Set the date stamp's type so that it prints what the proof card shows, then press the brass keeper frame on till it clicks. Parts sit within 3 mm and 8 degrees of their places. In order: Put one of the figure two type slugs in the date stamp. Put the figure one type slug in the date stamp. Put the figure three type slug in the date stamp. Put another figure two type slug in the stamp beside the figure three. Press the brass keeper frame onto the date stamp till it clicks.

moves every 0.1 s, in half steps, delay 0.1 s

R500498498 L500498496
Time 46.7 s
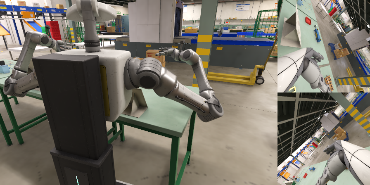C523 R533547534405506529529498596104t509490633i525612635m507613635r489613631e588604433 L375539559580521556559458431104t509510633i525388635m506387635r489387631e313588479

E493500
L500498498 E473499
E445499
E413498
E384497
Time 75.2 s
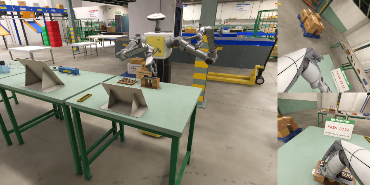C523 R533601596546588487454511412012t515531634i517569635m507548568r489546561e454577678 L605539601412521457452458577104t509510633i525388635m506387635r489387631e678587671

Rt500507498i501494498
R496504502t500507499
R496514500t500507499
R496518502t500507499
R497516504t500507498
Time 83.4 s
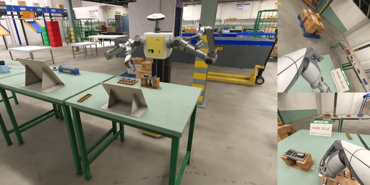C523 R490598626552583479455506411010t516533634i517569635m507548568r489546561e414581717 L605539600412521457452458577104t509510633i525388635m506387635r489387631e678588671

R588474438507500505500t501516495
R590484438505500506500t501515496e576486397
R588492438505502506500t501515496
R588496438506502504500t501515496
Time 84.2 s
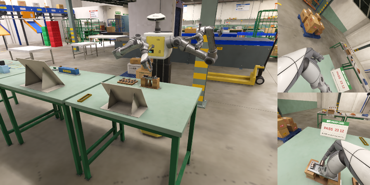C523 R526596600546588488454512412010t516533634i516569635m507548568r489546561e446572680 L605539600412521457452458577104t509510633i525388635m506387635r489387631e678587671

R519520488t500516495e525516492
R505520497t500516496
R500516500t500513496i502486496
R498512501t499508498i501492498m500500499
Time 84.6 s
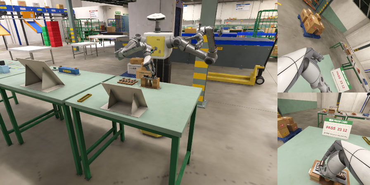C523 R529600598546588487454511412010t516532634i516569635m507548568r489546561e449574679 L605539601412521457452458577104t509510633i525388635m506387635r489387631e678587671

R499506503t499506498i501493498
Rt499507498m500500501
Rt499507498m500500501
Rt499508498
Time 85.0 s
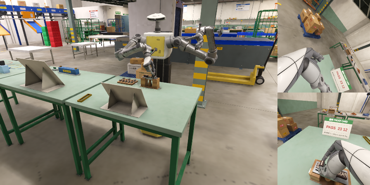C523 R529601598546588487454511412011t515531634i516569635m507548568r489546561e449575680 L605539601412521457452458577104t509510633i525388635m506387635r489387631e678587671

Rt499507498
R499508503t499507498
R499516503t499507498
R498518505t499507498
R498516505500500500500t499507498
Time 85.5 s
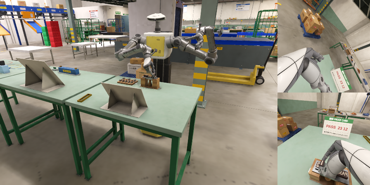C523 R529604598546588487454511412011t515531634i516569635m507548568r489546561e449577680 L605539600412521457452458577104t509510633i525388635m506387635r489387631e678587671

R499512503t499507498
R501508502t499507499
R500506500t499507499
R501504497t499508498
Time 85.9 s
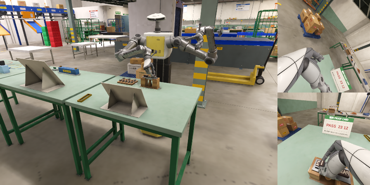C523 R529607598546588487454511412012t515531634i516569635m507548568r489546561e449578681 L605539601412521457452458577104t509510633i525388635m506387635r489387631e678587671

R498504501490500494500t499508498
R495506507480500487500t499508498
R491506513474500484500t499508498
R492506515474500484500t499510498i502491498
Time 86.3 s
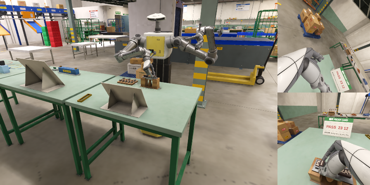C523 R528608598552582477454504411011t515531634i516569635m507548568r489546561e445584686 L605539601412521457452458577104t509510633i525388635m506387635r489387631e678587671

R496504511484500490500t499512497i502489497
Rt499514496i502487496
R501500502499500498500t499508498i501492498m500500499
R499498503t498506498i501493498e504508500
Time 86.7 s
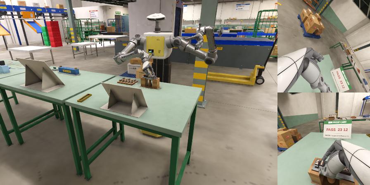C523 R528609598556578471455500411011t516532634i517569635m507548568r489546561e443588689 L605539600412521457452458577104t509510633i525388635m506387635r489387631e678588671

Rt498506498m500500501
Rt499507498m500500501
Rt499507498
Rt499508498
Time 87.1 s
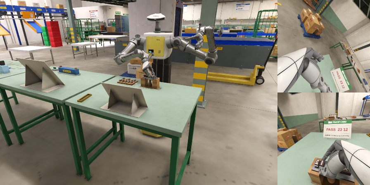C523 R528608598556578471455500411011t515531634i517569635m507548568r489546561e443588689 L605539600412521457452458577104t509510633i525388635m506387635r489387631e678587671

Rt499504499i500497499
Rt500499500i500499500
R499496503i500501500
Rt500499500
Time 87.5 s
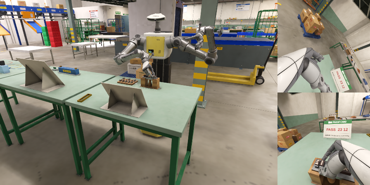C523 R528608598556578471455500411013t515530634i517571635m507548568r489546561e444588689 L605539601412521457452458577104t509510633i525388635m506387635r489387631e678588671

Rt500499500i500501500
Rt500499500i500501500
R499494503t499495500i500504500
R499486503t499495500i500505500m500499505r500498505
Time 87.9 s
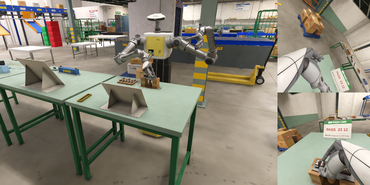C523 R528608598556578471455500411016t515528634i517572635m507548568r489546561e443588689 L605539601412521457452458577104t509510633i525388635m506387635r489387631e678588671

R497468504m500498508r500497507
R497450504t500498500i500503500m500498508r500498507
R487446509m499500506r500500505
R469452518r500500504
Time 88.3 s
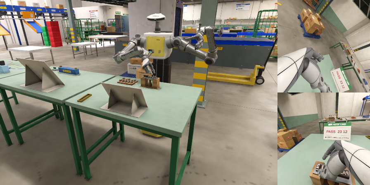C523 R527599599556578471454500411021t514524634i517577635m507546577r489543569e442583687 L605539600412521457452458577104t509510633i525388635m506387635r489387631e678588671

R445468528e458492528
R420486537m500500502e444504548
R408500544499500498500
R404508545
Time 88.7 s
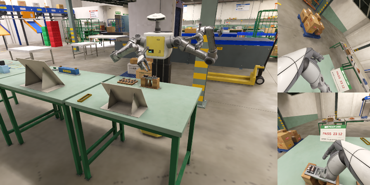C523 R512596606556577471454500411022t514524634i517578635m506546580r489543571e430583697 L605539601412521457452458577104t509510633i525388635m506387635r489387631e678588671

R408518544499498498500
R411532542501498497500
R416546542e454524583
R419556540499500498500
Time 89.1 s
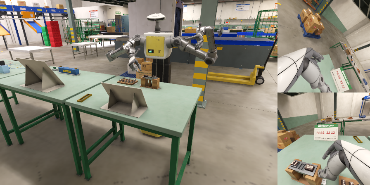C523 R493602615557577471455500411022t514524634i517578635m506546580r489543571e417585715 L605539601412521457452458577104t509510633i525388635m506387635r489387631e678588671

R427562534499500498500
R439564530
R455558522
R473548513499500498500
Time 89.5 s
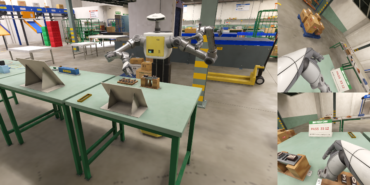C523 R480616621558576471455500411022t514524634i517578635m506546580r489543571e412590729 L605539601412521457452458577104t509510633i525388635m506387635r489387631e678588671

R488536508
R496526504
R499518503
R499512503
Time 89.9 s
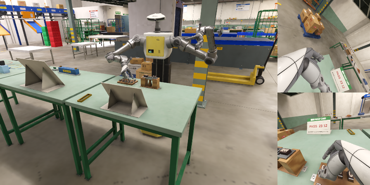C523 R478622621559576470455500411022t514524634i517578635m506546580r489543571e412593732 L605539601412521457452458577104t509510633i525388635m506387635r489387631e678588671

R499508503
hold
hold
hold
R501506502
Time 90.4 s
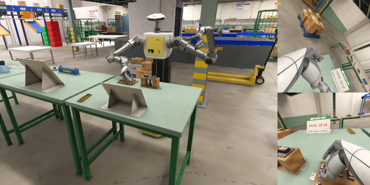C523 R478623621558576470455500411022t514524634i517578635m506546580r489543571e413593732 L605539601412521457452458577104t509510633i525388635m506387635r489387631e678588671

R501516502t500501500
R499520503i500499500
R497518504t500506499i500494499m500501498r500500499
R497514504t500502500i499498500m500501500r500500501
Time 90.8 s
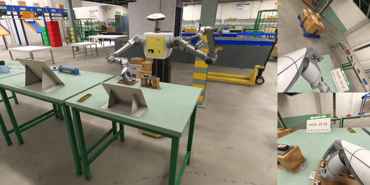C523 R478627621558576470455500411020t515526634i517576635m507547580r489543571e413595733 L605539601412521457452458577104t509510633i525388635m506387635r489387631e678588671

R499508503t500504500i499496500
Rt501506501i500494501r500500501
R501500502t501509500i500490500
Rt500501500i500498500
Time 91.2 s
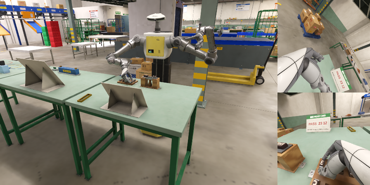C523 R478628621558576470455500411011t515532634i516571636m507547580r489543572e414596733 L605539601412521457452458577104t509510633i525388635m506387635r489387631e678588671

R499500503t500506498i501493498m500500498r500500498
Rt501512496i502487496m500500496r500500497
Rt500509497i501491497r500500497
Rt500507498i501493498m500500497r500500497
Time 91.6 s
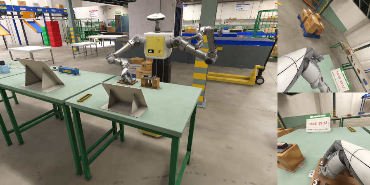C523 R478629621558576471455500411010t516532634i517570635m507548577r489543569e414596733 L605539601412521457452458577104t509510633i525388635m506387635r489387631e678588671

R499496503t500506499i501494499m500500497r500500497
R499490503t500506499m500500497r500500497
R499478503t500506499m500500497r500500497
R501458502t500506499m500500497r500501497
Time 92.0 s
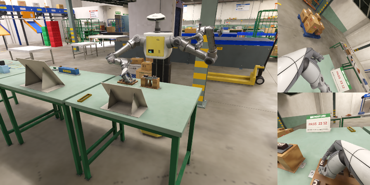C523 R478627621558576470455500411011t515532634i517570636m507548573r489543565e413595733 L605539601412521457452458577104t509510633i525388635m506387635r489387631e678588671

R504438500
R524422490504500503500t500507498i500494498m500500497r500501498
R545416482507500505500
R561416474510500506500t501507498i501493498m500501498r500501498
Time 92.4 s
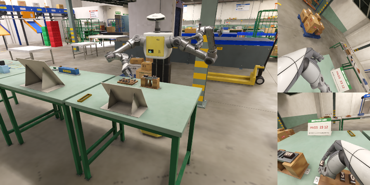C523 R483612619557577472454501411011t516532634i516570635m507548570r489545563e413588724 L605539601412521457452458577104t509510633i525388635m506387635r489387631e678588671

R570422470511500508500t500509498i501491498e534460403
R577432466511500508500t501510497i502490497m500501499r500501499
R581442464510500506500t501512497i502488497r499501499
R586458462510500506500t501514496i502486496
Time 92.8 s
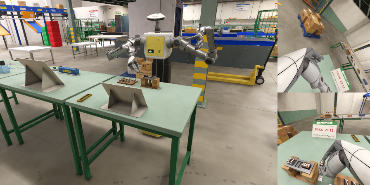C523 R499598612553582478454506411011t516532634i517570635m507549568r489546561e422578703 L605539600412521457452458577104t509510633i525388635m506387635r489387631e678588671

R592474461510500506500t501515496i502485495
R590488462510500506500t501513496i502487496
R581498464507500505500t501515495i502485495e576486433
R559510475504500504500t501515495
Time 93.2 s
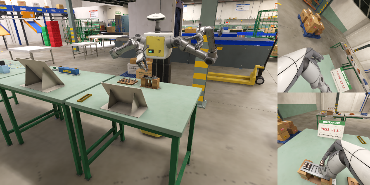C523 R518595603549586485454511412011t516532634i517569635m507549568r488546560e438572686 L605539600412521457452458577104t509510633i525388635m506387635r489387631e678588671

R536520487t501515496
R515520495t501515496
R504518500t500510498i501491498m500500499
R504514503t500506499i501495499
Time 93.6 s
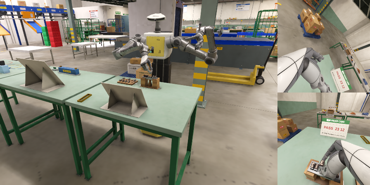C523 R523600601549586486454511412011t516532634i516569635m507549568r488546560e443574683 L605539601412521457452458577104t509510633i525388635m506387635r489387631e678587671

R501510502t500506499
R499504503t500506498m500500501
Rt500506498
hold
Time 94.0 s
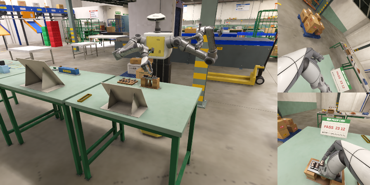C523 R523601600549586485454511412012t516532634i517570635m507549568r488546560e443575683 L605539601412521457452458577104t509510633i525388635m506387635r489387631e678588671

hold
R499508503
R502518504
R500520504
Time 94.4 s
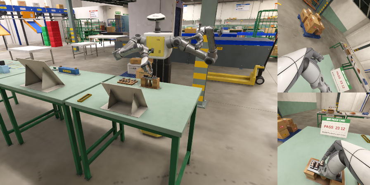C523 R523603601549586485454511412012t516532634i517570635m507549568r488546560e443576684 L605539601412521457452458577104t509510633i525388635m506387635r489387631e678588671

R500516504
R497512504
R499508503
R499506498
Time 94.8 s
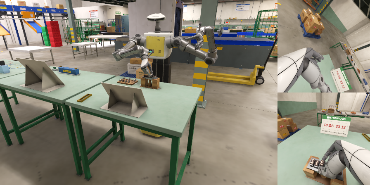C523 R523607601549586485454511412012t516532634i517570635m507549568r488546560e443577684 L605539601412521457452458577104t509510633i525388635m506387635r489387631e678588671

R501504497
R498504501490500494500
R495504507479500486500
R493506513474500484500t500507499i501493498e477554543
